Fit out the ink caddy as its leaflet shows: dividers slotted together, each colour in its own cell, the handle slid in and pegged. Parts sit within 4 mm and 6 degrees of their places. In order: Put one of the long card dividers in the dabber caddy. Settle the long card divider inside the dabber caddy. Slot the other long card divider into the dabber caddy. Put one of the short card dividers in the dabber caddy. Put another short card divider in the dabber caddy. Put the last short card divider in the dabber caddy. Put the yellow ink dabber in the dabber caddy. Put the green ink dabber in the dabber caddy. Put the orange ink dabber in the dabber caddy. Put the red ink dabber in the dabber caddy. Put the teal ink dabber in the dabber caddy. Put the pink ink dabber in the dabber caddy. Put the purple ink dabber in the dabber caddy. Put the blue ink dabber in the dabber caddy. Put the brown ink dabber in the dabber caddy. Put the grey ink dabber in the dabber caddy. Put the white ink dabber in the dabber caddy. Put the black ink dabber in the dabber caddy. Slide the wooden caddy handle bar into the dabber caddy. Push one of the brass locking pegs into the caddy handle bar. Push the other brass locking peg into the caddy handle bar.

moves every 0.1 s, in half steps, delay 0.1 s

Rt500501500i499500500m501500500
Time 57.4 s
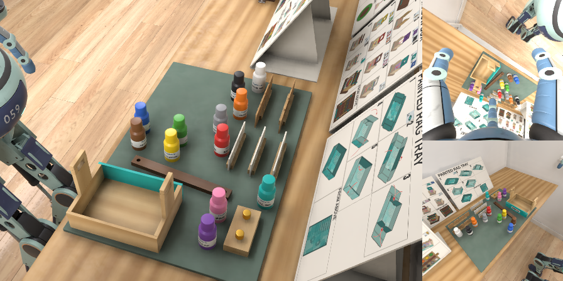C545 R410613398499600500526500597142t500418647i571541647m429541647e373527473

R500510500500504500500t500512500i490494500m510494500
R500524500500510500500
R500550500500522500500t500511499i491495499m509495499
R500576500500534500500t500507499i491495499m509495499
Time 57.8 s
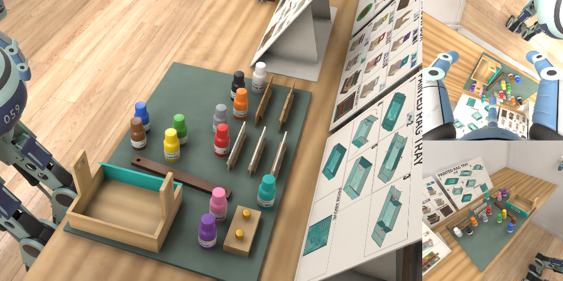C545 R410619398499600500534500594124t500430647i561535647m439535647e374527471

R500594500500540500500t500506500i490495500m510495500
R500600500499542499500t500505500i490494500m510494500
R500600500499544499500t500506500i489494500m511494500
R500596500499542499500t500507500i490494500m510494500
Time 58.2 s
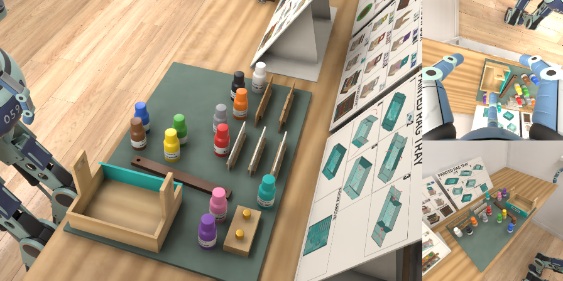C545 R410640398500600501562500579102t500437647i549529647m451529647e379529462

R500578500499534499500t500508500i490494500m510494500
R500554500499524499500t500508500i490494500m510494500
R500528500500514500500t500508500i490494500m510494500
Rt500509500i490494500m510494500
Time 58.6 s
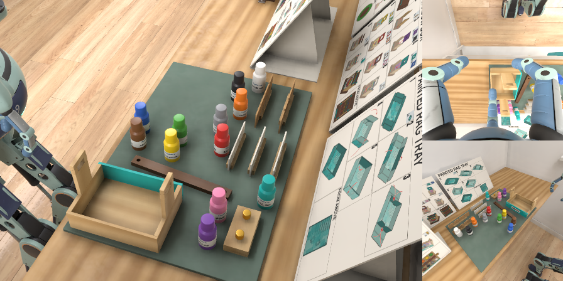C545 R410653398500600500576500565077t500447646i538522647m462522647e383531455

R500502500t500509500i490494500m510494500
Rt500512500i490494500m510494500
Rt500512500i489494500m511494500
Rt500512500i489494500m511494500 B501501500
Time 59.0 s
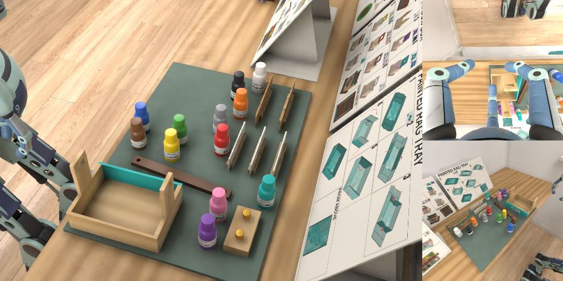C545 R410653398500600500576500565051t500460647i526515647m474515647e383531455

Rt500512500i489494500m511494500 B508507500
Rt500512500i495497500m505497500 B518515500
Rt500512500i495497500m505497500 B526522500
R508500503499500501500t500512500 B530526500
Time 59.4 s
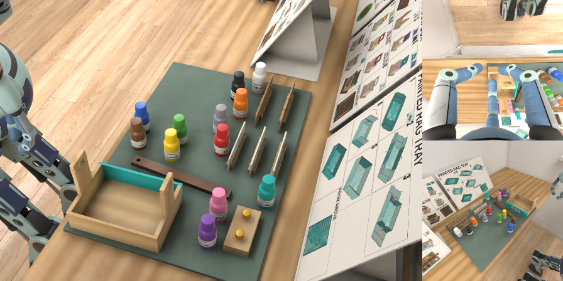C545 R418653401500600501576500565027t500475647i517510647m483510647e391531459

Rt500504498i492495496m508495496 B529525500
Rt500500499i498499500m502499500 B522519500
Rt500506498i493496497m507496497 B512510500
Rt500515494i485491491m515491491
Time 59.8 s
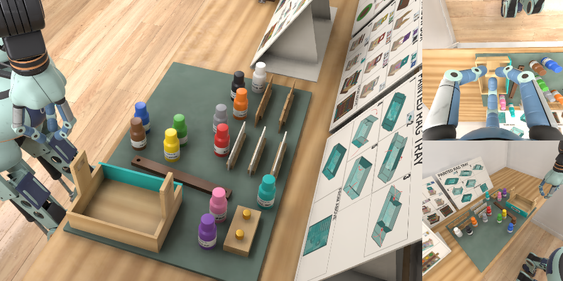C545 R431653408499600500576501565016t500480645i512507646m488507646e403531464

Rt500523489i475485481m525485481
Rt500498502i506504503m494504503
Rt500493505i509507505
R501500501i509507505m491507505
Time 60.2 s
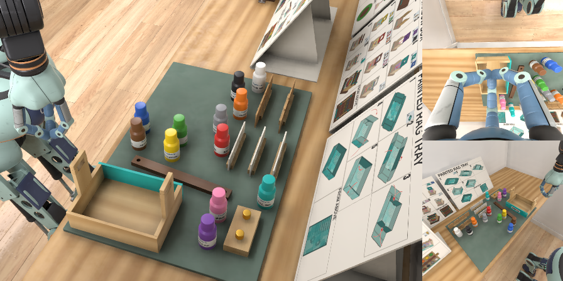C545 R429653407500600500576500565007t500487645i509505644m491505644e403531464

Rt500496502
Ri502501501m498501501
hold
hold
R514500509
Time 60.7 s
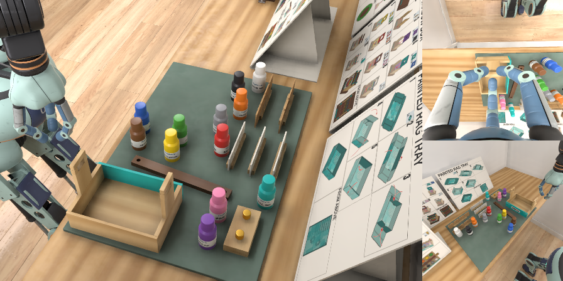C545 R429653407500600500576500565018t500483647i514508647m486509647e403531464

R532500519
R560500535
R582500547
R590500553
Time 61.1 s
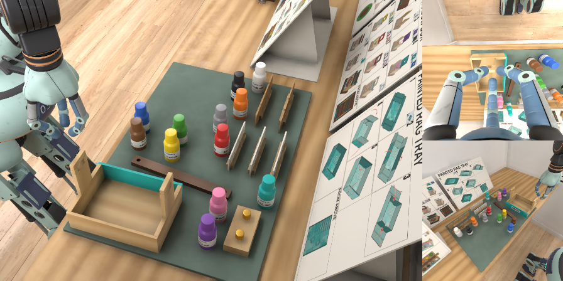C545 R439653413499600500576501565018t500483647i515508647m486508647e405531466

R594500554
R596500556
R593500556
R594500554
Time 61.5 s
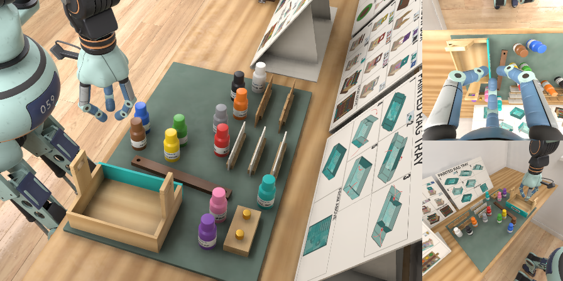C545 R457653423499600499576501565018t500483647i515508647m486508647e410533467

R594500554
R596500556503500497500
R596500556
R594500557
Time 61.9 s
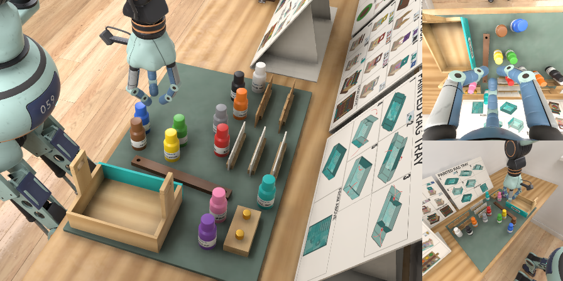C545 R480653436499600500576501565018t500483647i515508647m486508647e421537467

R593500556
R596502556
R594502554
R594500554
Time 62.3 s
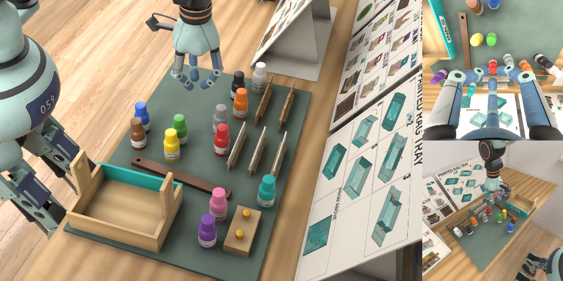C545 R500653448499600500576501565018t500483647i515508647m486508647e433544469

R592500554
R592500554
R593500553
R594502554
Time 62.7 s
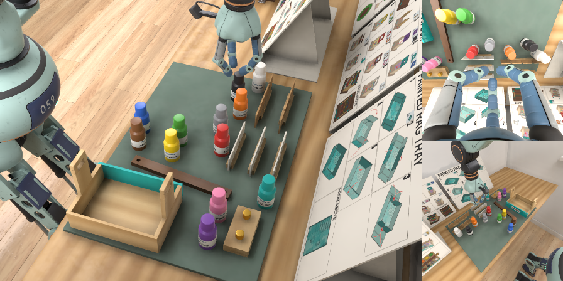C545 R520653459499600500576501565018t500483647i515508647m486508647e446554473

R594506554
R590516553
R585532550
R572558542
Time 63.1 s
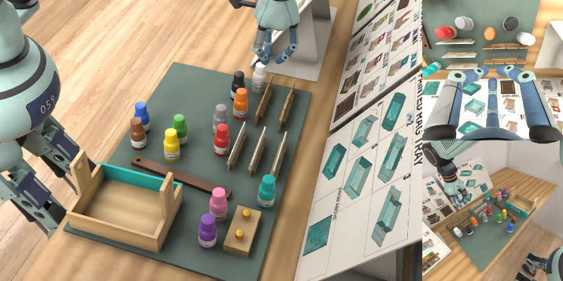C545 R541655471499600500576501565018t500483647i515508647m486508647e460570477

R554582532
R533594518
R517596509
R506576503
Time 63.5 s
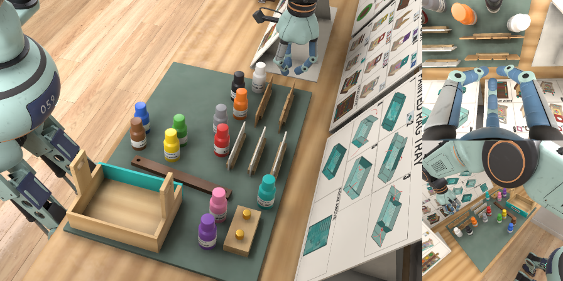C545 R551673477499600500576501565018t500483647i515508647m486508647e469587480

R501550499
R500524497
hold
R500500500
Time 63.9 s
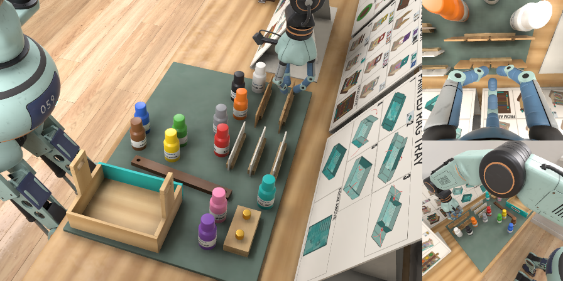C545 R551682477500600500576500565018t500483647i515508647m486508647e470591480

R500500500500502500500
hold
hold
R499510499500498500500
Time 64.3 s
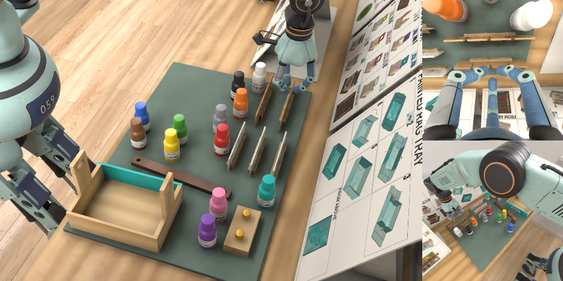C545 R551682477500600500577500564018t500483647i515508647m486508647e470591480

R497522497
R499532496500498500500
R499536496
R497536497
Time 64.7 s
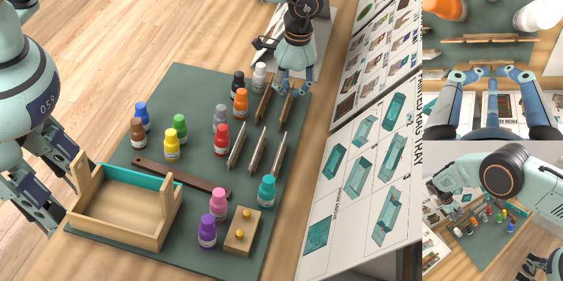C545 R551688476500600500576500565018t500483647i515508647m486508647e471594479

R500526500
R500514500
hold
hold
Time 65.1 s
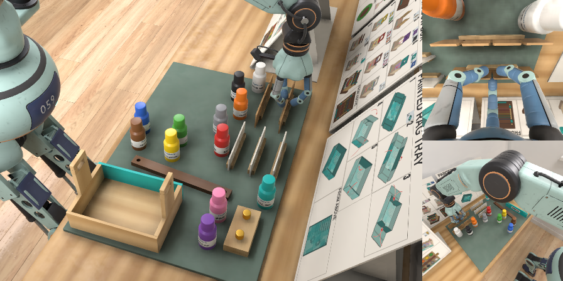C545 R551692476500600500576500565018t500483647i515508647m486508647e471596479

Rt500505500i496498500m504497500
hold
Rt500505500i495497500m505497500
Rt500501499i498499499m502499499
Rt500505498i494496497m506497497
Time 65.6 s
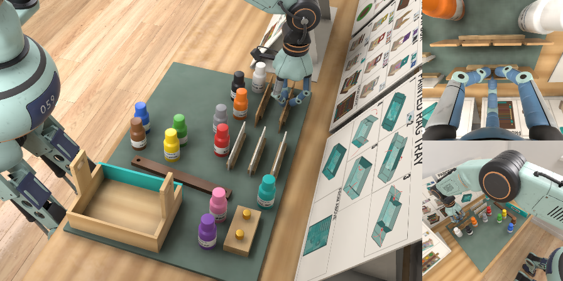C545 R551692476500600500576500565008t500488647i511506647m489506647e471595479

Rt500506497i493496496m508496496
hold
hold
R500492500t500503499i496499499m506495497
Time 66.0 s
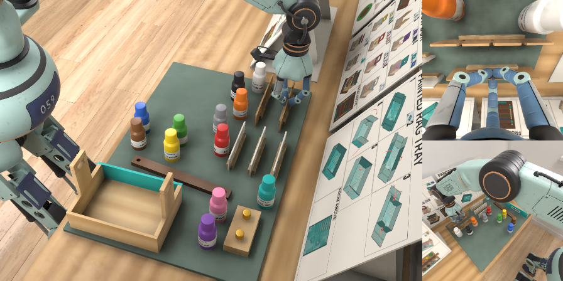C545 R551692476500600500576500565003t500491645i508503645m491506646e471595479

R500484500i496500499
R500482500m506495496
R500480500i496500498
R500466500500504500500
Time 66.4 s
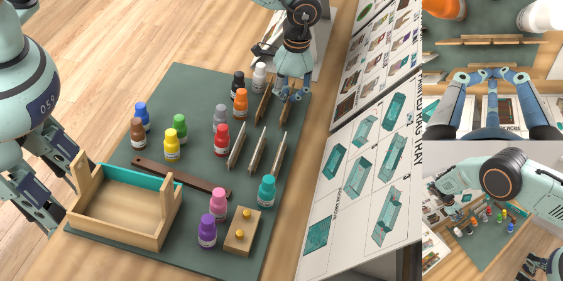C545 R551688476500600500576500565003t500490646i508503645m491505646e471593479

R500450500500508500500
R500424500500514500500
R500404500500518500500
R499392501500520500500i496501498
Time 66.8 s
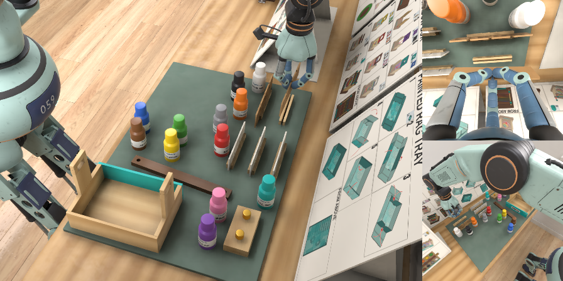C545 R551673476501600500582500558003t500491646i508503645m491505646e468585479

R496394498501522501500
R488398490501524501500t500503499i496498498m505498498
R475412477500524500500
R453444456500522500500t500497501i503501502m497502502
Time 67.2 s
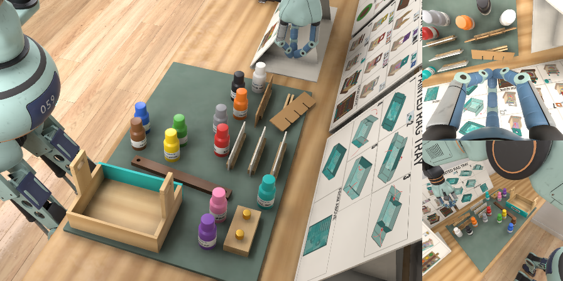C545 R548651474501600500591499542000t500492645i507504645m493504645e462574478

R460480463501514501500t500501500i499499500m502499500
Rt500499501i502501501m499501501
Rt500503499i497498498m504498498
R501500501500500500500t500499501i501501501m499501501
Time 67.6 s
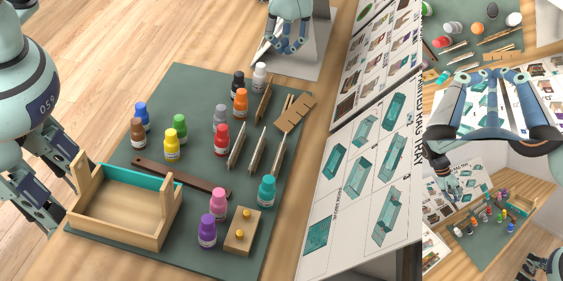C545 R543648469500600501593499537002t500491646i508504645m493504646e458568476

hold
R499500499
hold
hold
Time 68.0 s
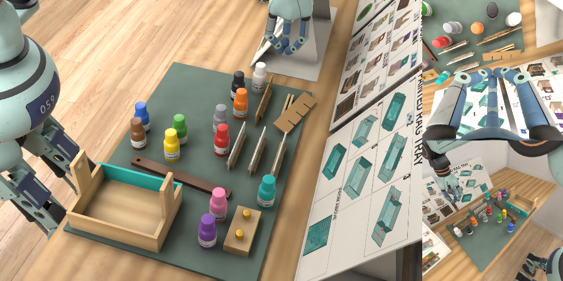C545 R543648469501600501593499536003t500490647i509505646m492505647e458568476

hold
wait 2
R511496503501506499500
R527494505503516497500t500494500i505503500m495503500
R554504507509534497500t500485500i513508500m486508500
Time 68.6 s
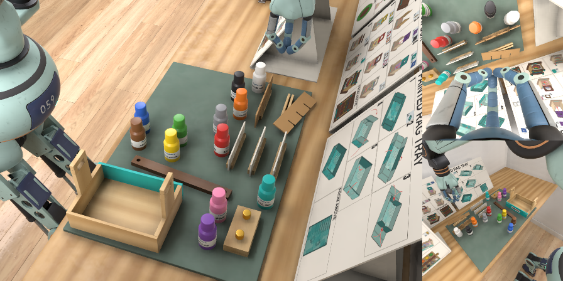C545 R546648470502600502595498531005t500489647i509505646m491505647e460570476

R576520511513552496500i513507500
R576544511514560495500
R562562511517564495500
R542578507519564496500
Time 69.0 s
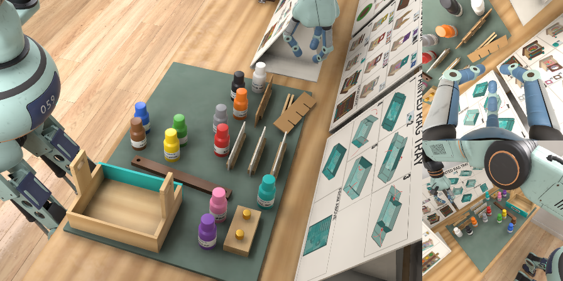C545 R561656472507599510599495488033t500475647i521512646m479512647e470593475

R530592502519564496500t500499500
R516600499518560499500
R506604497520556501500
R501602499518552502500
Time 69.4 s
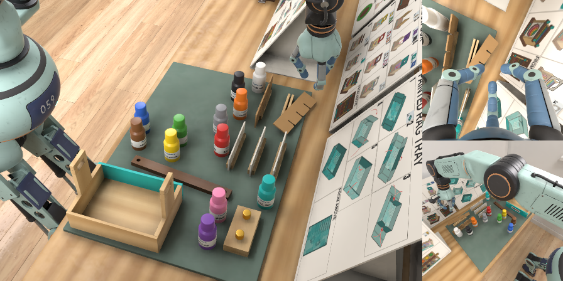C545 R565677473513597519584499446035t500475647i522512646m478513647e472601472

R500594497515548502500
R500570497511530500500
R499546499506512500500
R500522500501504499500
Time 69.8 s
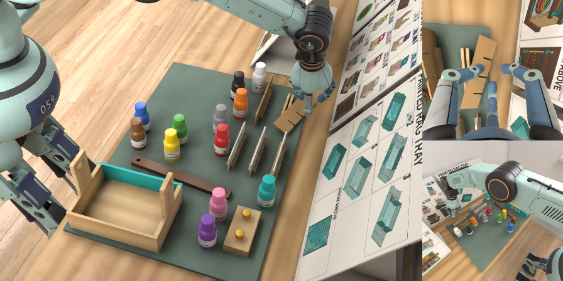C545 R565693473517596524569506428035t500475647i522512646m478513647e473606470

hold
hold
hold
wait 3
R499502499506498500500
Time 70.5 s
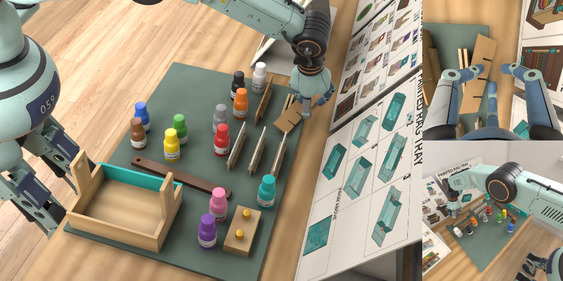C545 R565693473518596523568505427035t500475647i522512646m478513647e473606470

R500506497511498500500
R503510494517498498500
R502512493520498498500
R499508499517500498500
